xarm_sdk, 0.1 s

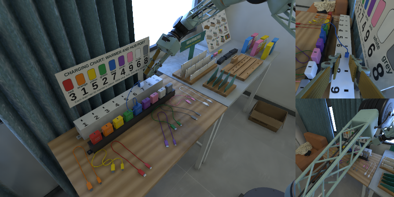R 1016 97 169, 7 77 -63, 100 -7 2, 29. Camera 370 715 744, 55 -51 -66, -69 -72 -2
arm.set_servo_cartesian([1015.7, 97.3, 169.4, 178.0, -50.6, 87.5])
arm.set_gripper_position(139)

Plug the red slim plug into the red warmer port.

arm.set_servo_cartesian([990.5, 97.9, 202.4, 183.0, -46.7, 81.2])
